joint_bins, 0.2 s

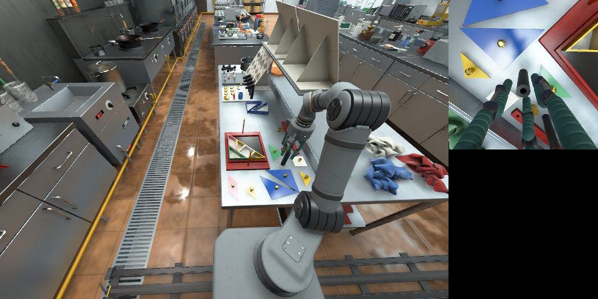R joints 47 -35 21 103 -18 66 -28, 510 -182 915, 0 0 -100, 2 100 0, 42. Torso joints 679. Base. Camera 18 166 1511, 66 -2 -75, -3 -100 0

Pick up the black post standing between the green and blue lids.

128 128 128 128 128 128 128 24 128 128 128 128
